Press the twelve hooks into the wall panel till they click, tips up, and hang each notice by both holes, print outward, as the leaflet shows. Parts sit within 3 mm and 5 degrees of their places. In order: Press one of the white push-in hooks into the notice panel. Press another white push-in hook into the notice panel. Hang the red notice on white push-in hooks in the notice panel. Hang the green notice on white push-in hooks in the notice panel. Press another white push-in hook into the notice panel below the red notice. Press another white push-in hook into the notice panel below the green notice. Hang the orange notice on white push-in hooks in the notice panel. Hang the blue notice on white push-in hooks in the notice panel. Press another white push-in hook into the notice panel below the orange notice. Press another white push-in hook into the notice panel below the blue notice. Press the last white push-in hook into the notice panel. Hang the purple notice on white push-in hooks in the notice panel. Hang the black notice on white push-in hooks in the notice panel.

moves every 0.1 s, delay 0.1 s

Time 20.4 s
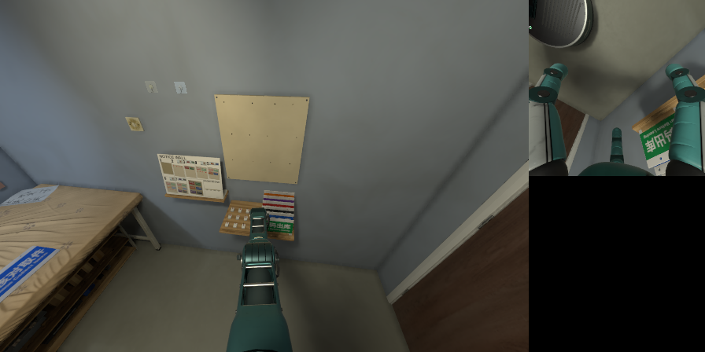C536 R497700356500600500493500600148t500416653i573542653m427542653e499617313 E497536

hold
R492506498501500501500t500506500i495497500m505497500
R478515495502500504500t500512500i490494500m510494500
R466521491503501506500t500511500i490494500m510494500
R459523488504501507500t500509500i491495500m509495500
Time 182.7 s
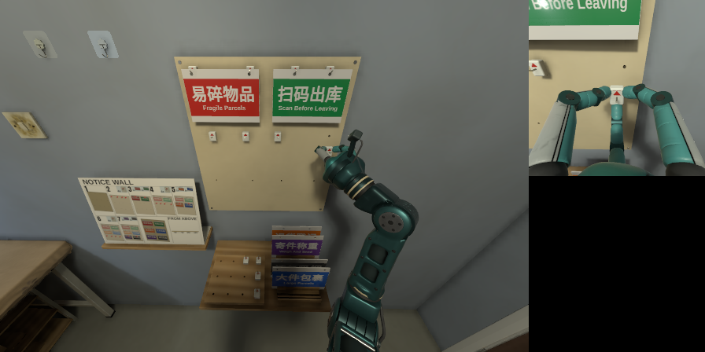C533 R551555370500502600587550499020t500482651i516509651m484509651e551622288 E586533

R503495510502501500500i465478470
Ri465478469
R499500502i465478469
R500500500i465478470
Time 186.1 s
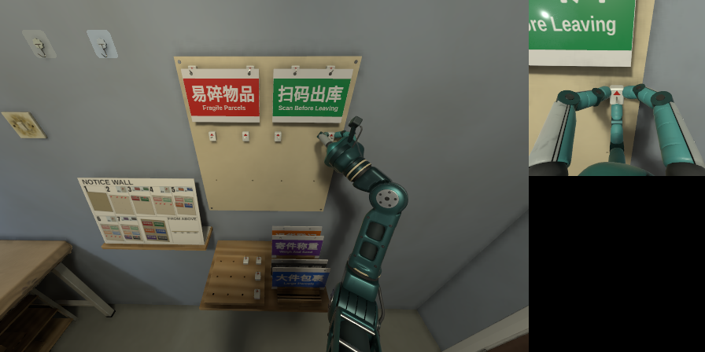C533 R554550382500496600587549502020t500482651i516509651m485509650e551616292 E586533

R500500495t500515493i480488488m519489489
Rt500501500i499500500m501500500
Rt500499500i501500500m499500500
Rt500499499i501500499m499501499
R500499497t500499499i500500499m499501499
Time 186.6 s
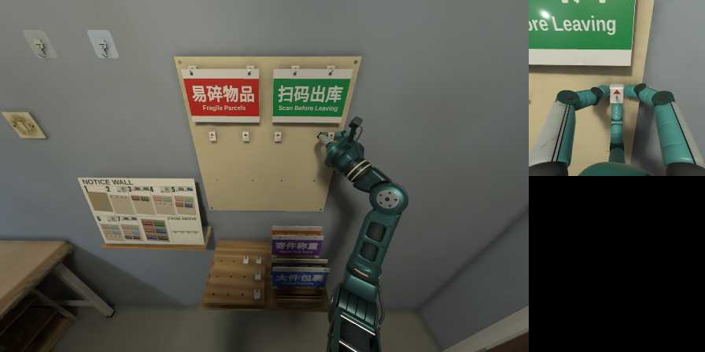C533 R554551382500496600587549502024t500479652i518510653m483510651e551616292 E586533

Rt500498499i501501499m498501499
Rt500497500i503502500m497502500
Ri504502500
Rt500497501i504502501m497502502
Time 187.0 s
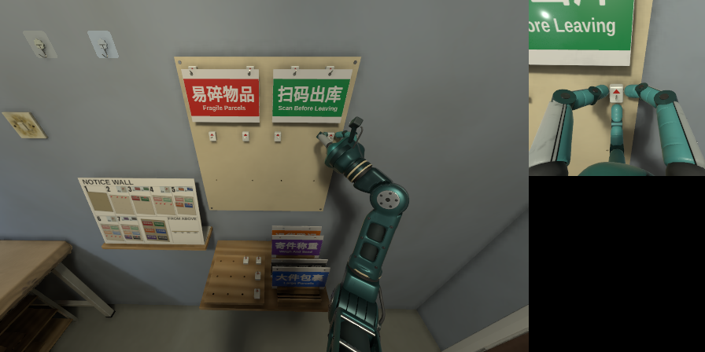C533 R554550381500496600587549502029t500477651i520511652m481511650e551616293 E586533

Rm497502502
R500500494t500503501i497498500m502499501
R500500485t500508501i496498500m503498501
R500501477501500499500t500504500i496498500m504498500
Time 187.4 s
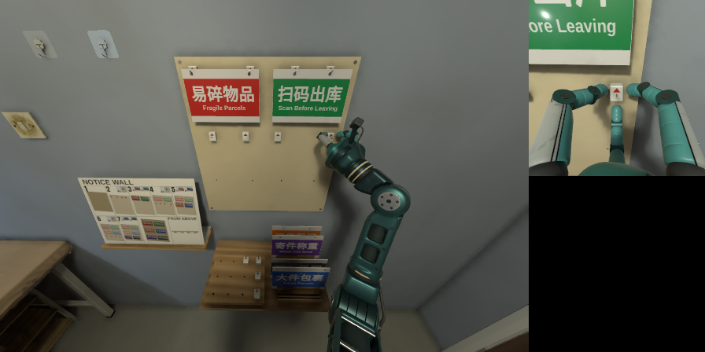C533 R554550379500496600587549502031t500477652i521512652m479512652e552617292 E586533

R499502471502501497500t500505500i496498500m504498500
R498504472503502494500i496498500m504497500
R497507478505502491500t500502499i497498499m503498499
R495509484506502489500t500512494i485491492m515491492
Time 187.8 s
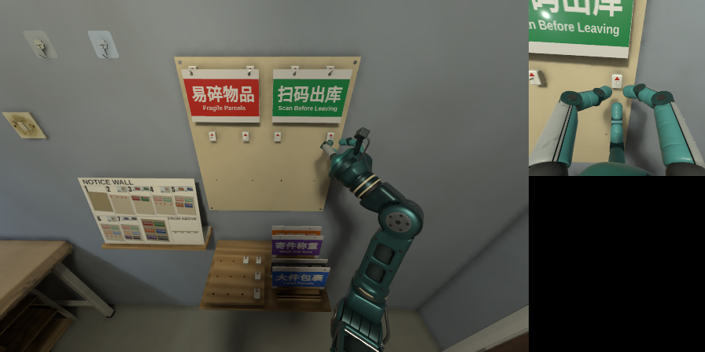C533 R553552368502492600590543502020t500483652i516509652m484509652e553622287 E586533

R493509489507502489500t500502499i497498499m503498499
R492509492507503489500t500508497i490494495m511494495
R491509493506503489500t500494503i506504504m494503504
R490509494506502488500
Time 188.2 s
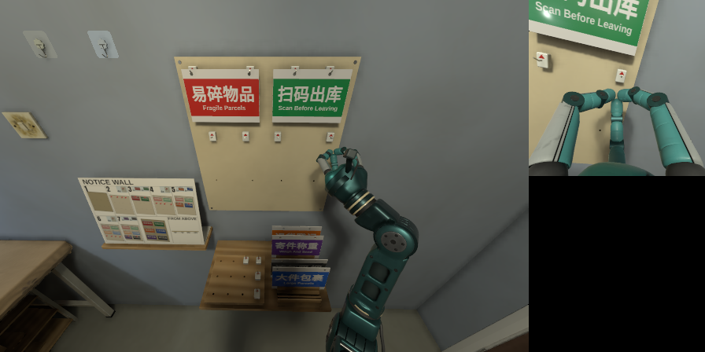C533 R550555363504482598596528502002t500490649i508504648m493504649e550629282 E586533

R490509494506502488500t500494503m493504504
R491509495506503489500
R490510495507503489500
R489510495507502488500
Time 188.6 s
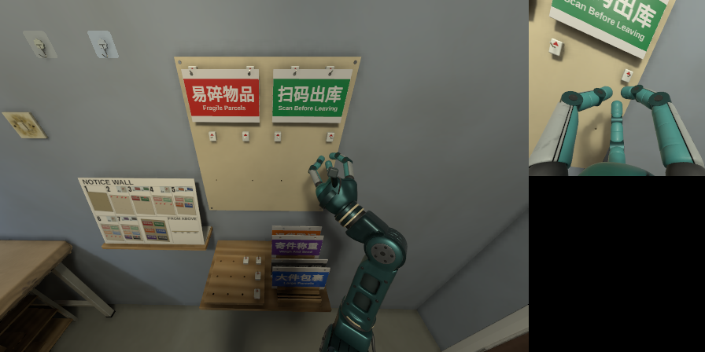C533 R546559361503471596599510499016t500483652i514508652m486508653e546634278 E586533

R489509495506502488500
R490509495506503488500
R490509495506503489500
R490509495506502489500
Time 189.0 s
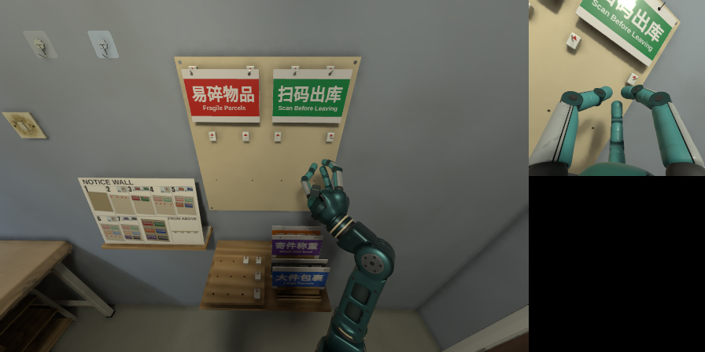C533 R541563358501461592600492495016t500483652i514508652m486508653e541639274 E586533

R489509495506502488500
R489510494507503488500
R490509494507503489500
R490509494506502489500
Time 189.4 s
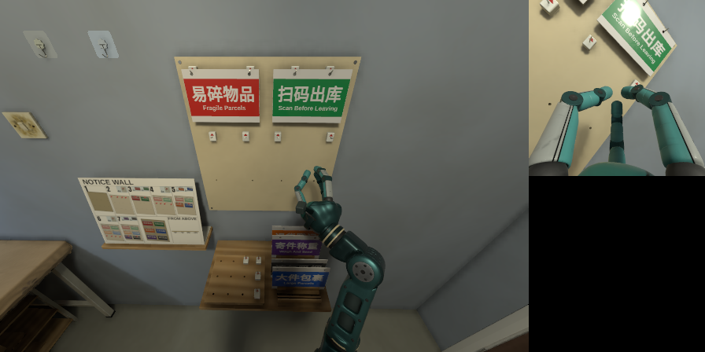C533 R537567356497452588596476490016t500483652i514508652m486508653e537643269 E586533

R489510495506502488500
R489510495506503488500
R490509495506503489500
R491508495506502490500
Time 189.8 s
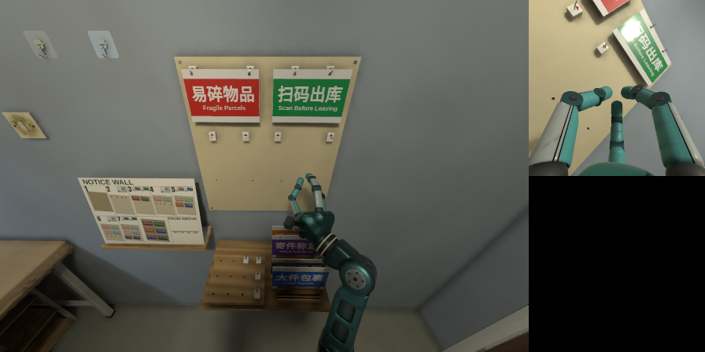C533 R532571353492445583590461483016t500483652i514508652m486508653e534646265 E586533

R492508495505502491500
R495505496503501493500
hold
R500500500
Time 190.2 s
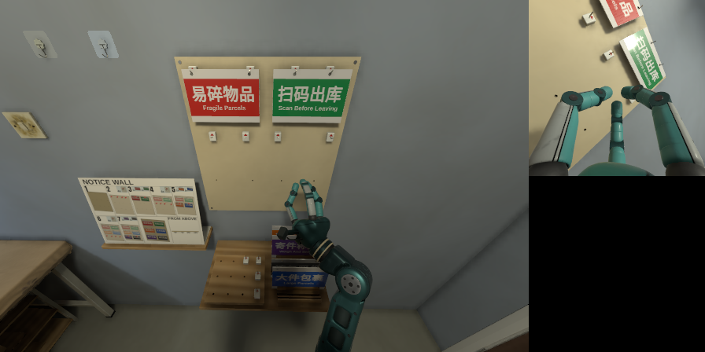C533 R529574351487441580585451478016t500483652i514508652m486508653e532648262 E586533

hold
hold
B502500500
B509500502
B520500504
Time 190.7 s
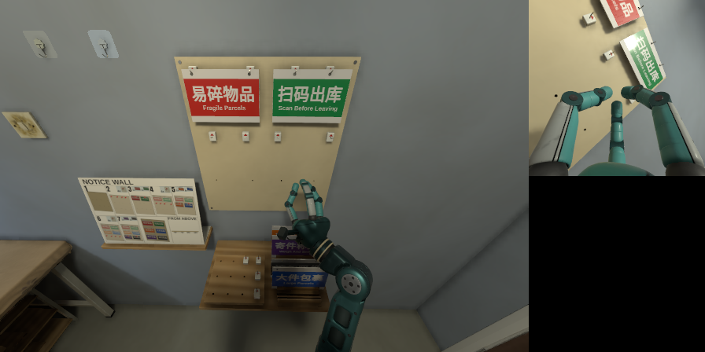C533 R529574351486441580585451478016t500483652i514508652m486508653e532648262 E586533

B530500507
B539500509
B547501511
B554501512
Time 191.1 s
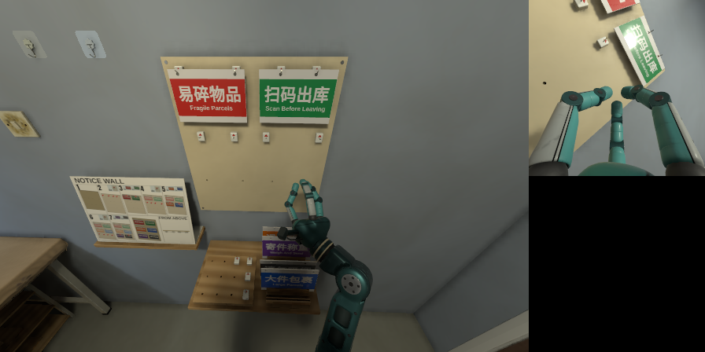C533 R529574351487441580585451478016t500483652i514508652m486508653e532648262 E586533

B560501512
B564501513
B566501514
B567501514
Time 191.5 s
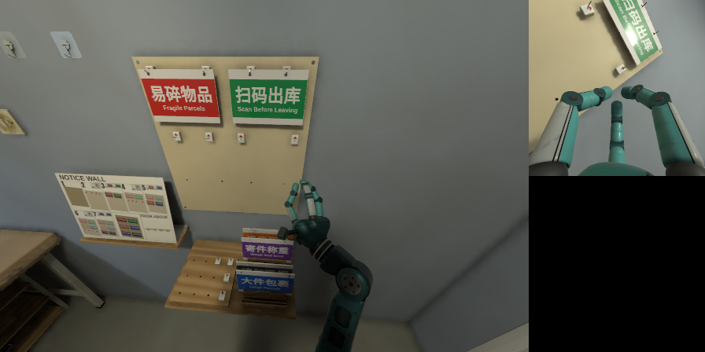C533 R529574351487441580585451478016t500483652i514508652m486508653e529648261 E586533

B567501514
B565501514
B560501513
B555501512
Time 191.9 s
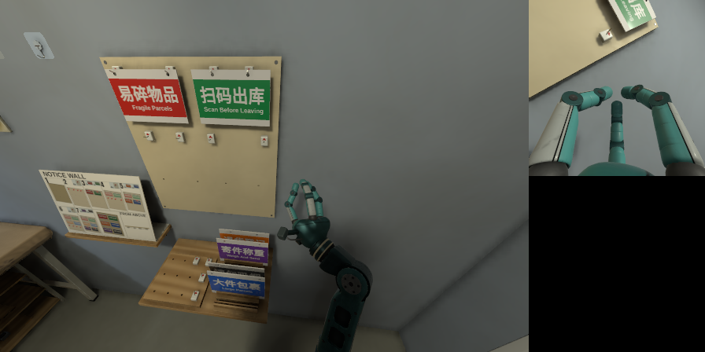C533 R529574351487441580585451478016t500483652i514508652m486508653e528648261 E586533

B548500510
B540500508
B531500507
B522500505
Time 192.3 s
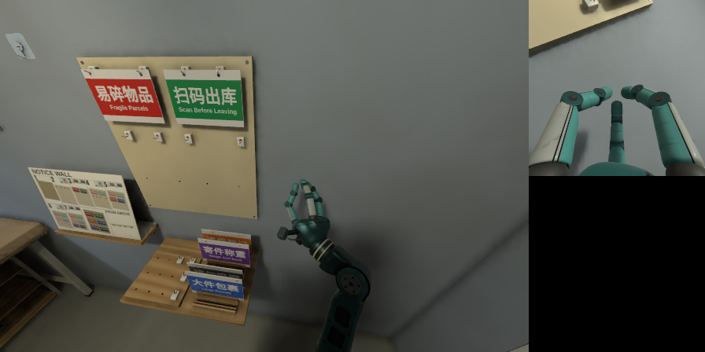C533 R529574351487441580585452479016t500483652i514508652m486508653e530648262 E586533

B512500502
hold
hold
hold
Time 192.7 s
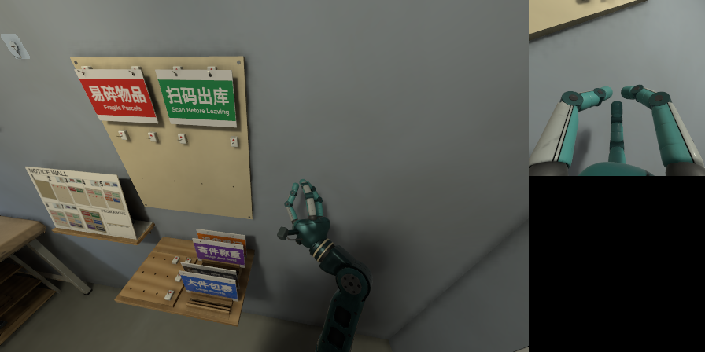C533 R529574351486441580585451479016t500483652i514508652m486508653e532648262 E586533

hold
hold
R497510503502498496500
R492520505503497491500
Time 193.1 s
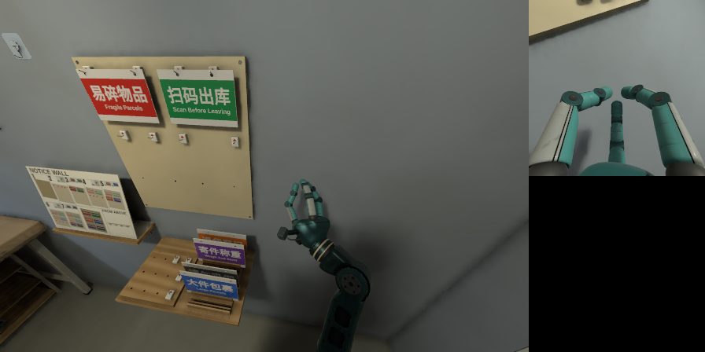C533 R529574351487441580585451478016t500483652i514508652m486508653e532648262 E586533

R489529507505496487500
R488534509506494485500
R488537509506494484500
R488538509507494484500
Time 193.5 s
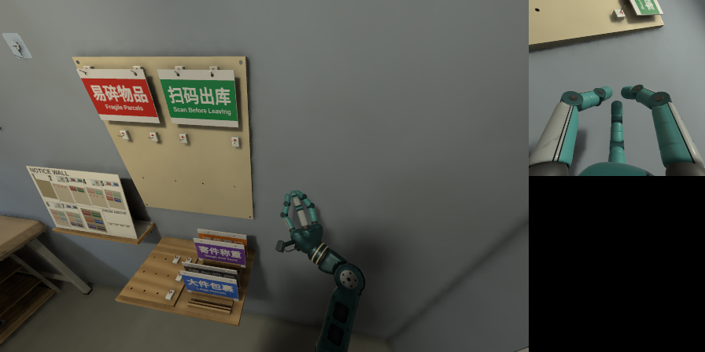C533 R524587355468439573575437480016t500483652i514508652m486508653e531649260 E586533

R488538508507494484500
R488538507507494484500
R488539507507493484500
R488539507507493484500
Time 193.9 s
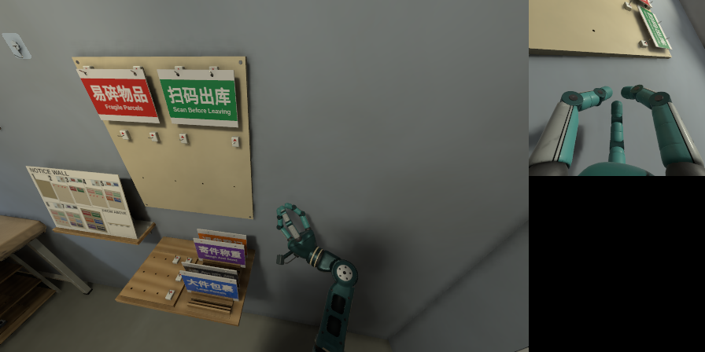C533 R518604358448441562560423478016t500483652i514508652m486508653e532648262 E586533

R489539507507494484500
R489539506508494485500
R488538505508493485500
R488538504507493484500
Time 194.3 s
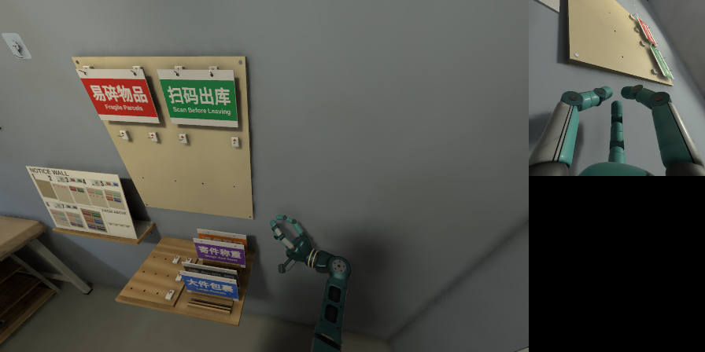C533 R513620360432447551546415474016t500483652i514508652m486508653e533646267 E586533

R489539504507493484500
R489539503508493484500
R488538501508493485500
R487538499507493485500
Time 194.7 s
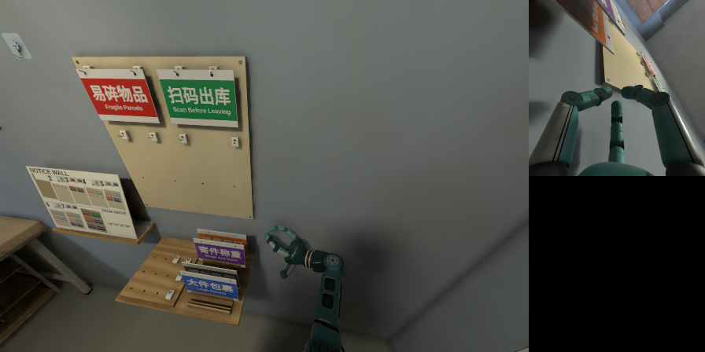C533 R506639361414462534527410466016t500483652i514508652m486508653e535641274 E586533

R486538497508493484500
R485538497508493485500
R483535497507493486500
R480529498506494488500
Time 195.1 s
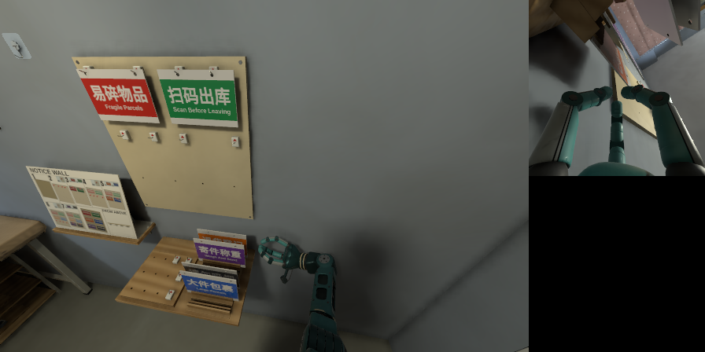C533 R500657359405478521512410457016t500483652i514508652m486508653e535638279 E586533

R478515500504497492500
R479503502501499497500
R487499502
R496499501
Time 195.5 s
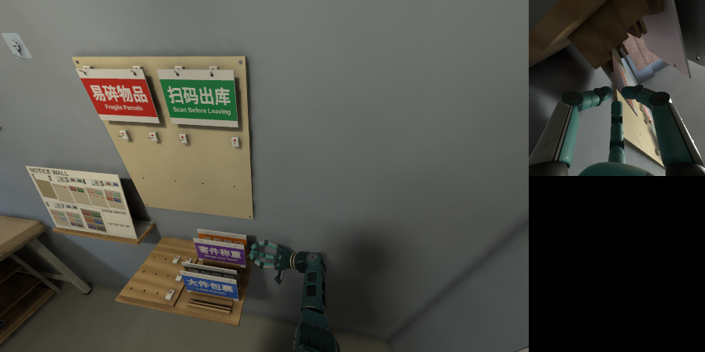C533 R491662359402486515506412453016t500483652i514508652m486508653e531637281 E586533

hold
hold
hold
R495499500
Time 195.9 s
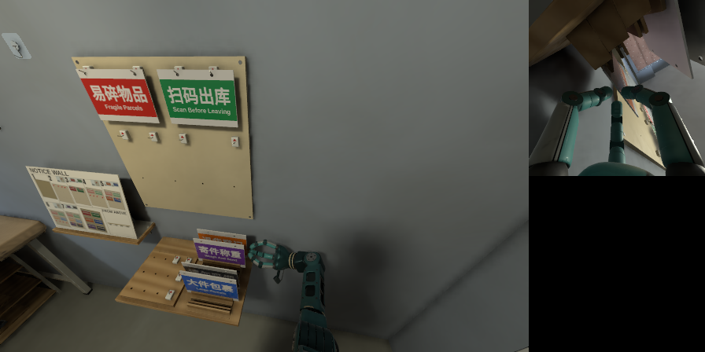C533 R490662359402486515505412453016t500483652i514508652m486508653e530637281 E586533

R490499500501500500500
R488499501
R489498501
R490498500502500499500
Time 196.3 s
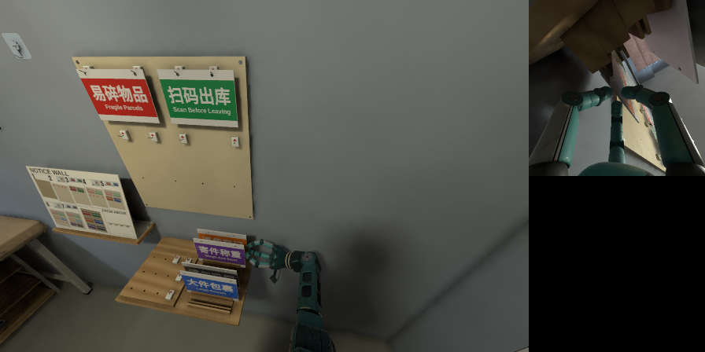C533 R486662360402486515505412453016t500483652i514508652m486508653e529638280 E586533

R492499499503500499500
R495499499
hold
R499500500
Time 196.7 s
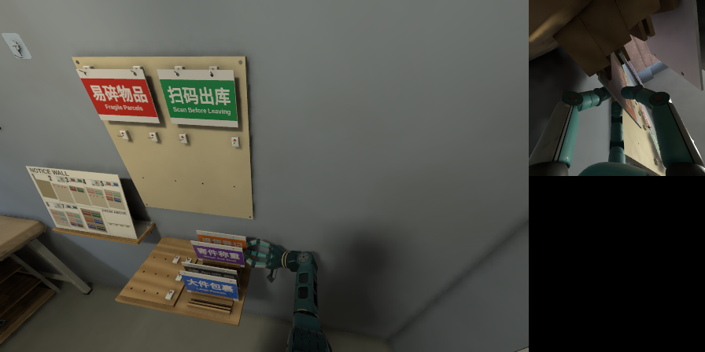C533 R484661359402486515505413450016t500483652i514508652m486508653e527639279 E586533

Rt500503500i498499500m503498499
Rt500505500i496498500m505497499
Rt500505500m505497500
Rt500505500i496498500m504498500
Rt500506500i496498500m504498500
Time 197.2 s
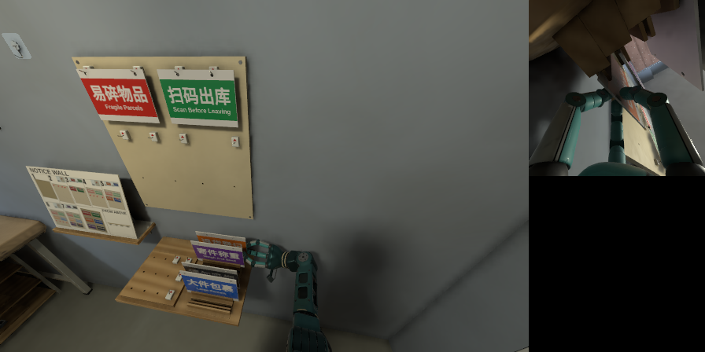C533 R483662359402486515505413450010t500486653i512507652m489506652e527639279 E586533

Rt500506500i500500501m505497500
Rt500507499i500500499m502499500
Rt500513492i484491490m514492490
Rt500523483i470483477m527484476
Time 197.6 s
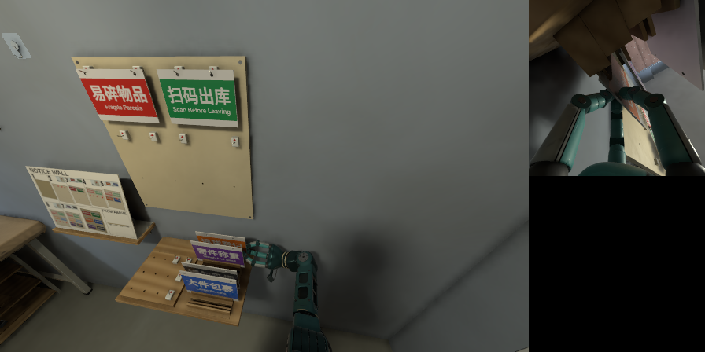C533 R483662359402486515505413450004t500490654i511506653m492504653e527639279 E586533

Rt500530476i463478465m535480465
R500498499t500527480i466480469m531482470
R500490499t500527480i466480469m531482470
R500479500t500528478i464479466m532481467
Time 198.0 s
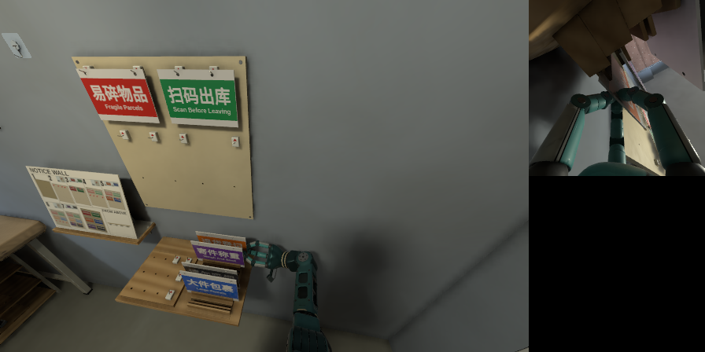C533 R483661360402486515505413450000t500493651i509505652m495503651e527639279 E586533

R500467501t500524483i469482474m528484475
R500457501500500501500t500520487i473484479m524486480
R501450501499500501500
R500447502498500501500
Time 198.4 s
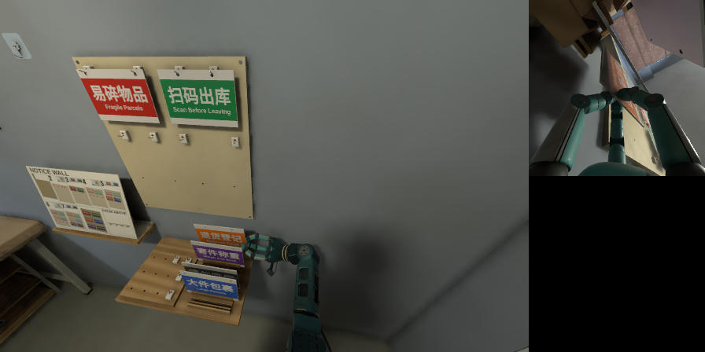C533 R483648360402486515505413450000t500493651i509505652m495503651e527640278 E586533

R496448501498500502500
R491452500497500502500
R484458499497500503500
R479463500497500504500
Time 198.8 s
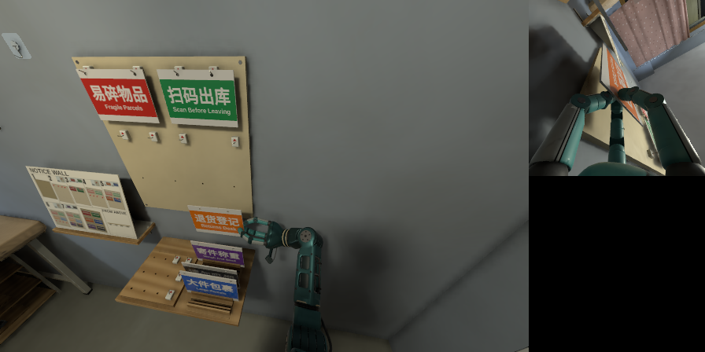C533 R482628360402486516505412453000t500493651i509505652m495503651e526638281 E586533

R476469501496500503500
R475471502496499502500
R475472503496499502500
R475474503495499502500
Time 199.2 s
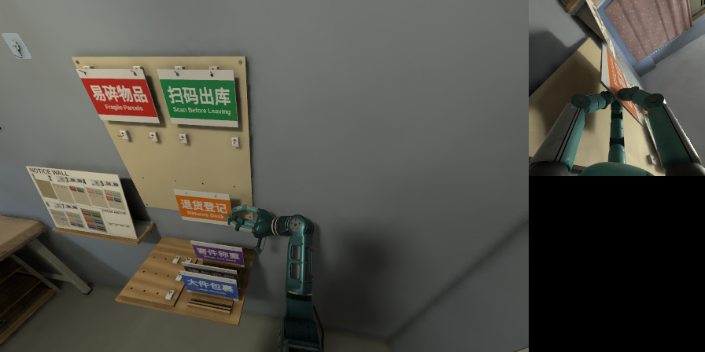C533 R471611361403483517509409459000t500493651i509505652m495503651e522635285 E586533

R474475501495499502500
R473475501495499502500
R473475500495499502500
R473475499495500501500
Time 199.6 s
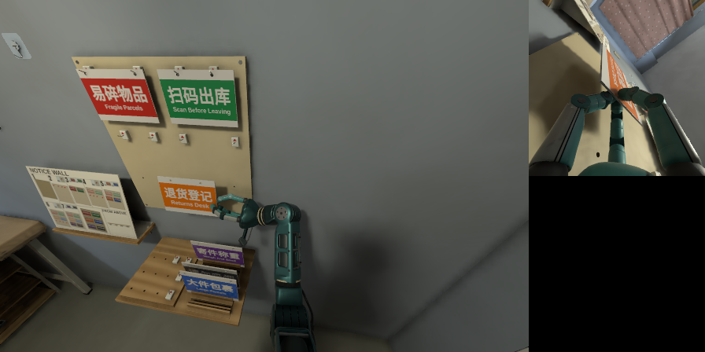C533 R461601361403482517511407466000t500493651i509505652m495503651e517631291 E586533

R473475499495500501500
R473475499495500501500
R473475498495499501500
R474475498495499501500
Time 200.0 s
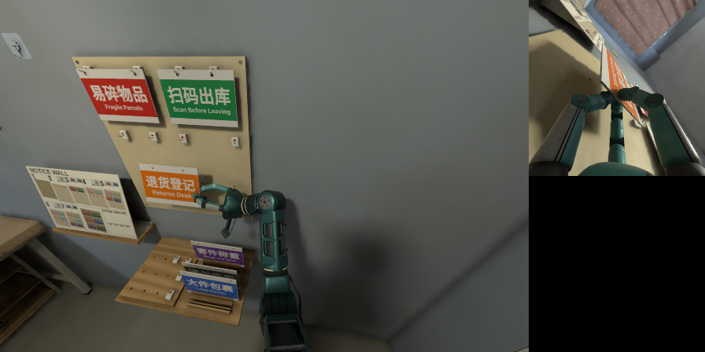C533 R448589361403482518513404474000t500493651i509505652m495503651e510625295 E586533

R474476498495500502500
R474476497495500502500
R474476497495500501500
R474476497495500501500
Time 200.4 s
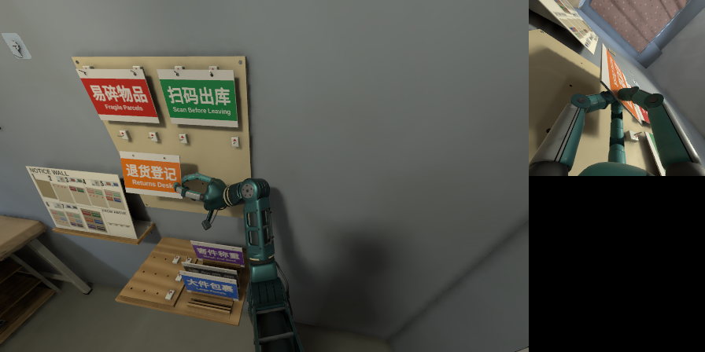C533 R438580360404481519515403481000t500493651i509505652m495503651e503618299 E586533

R475477498495500501500
R477478500495501501500
R483482503496501501500
R488487506
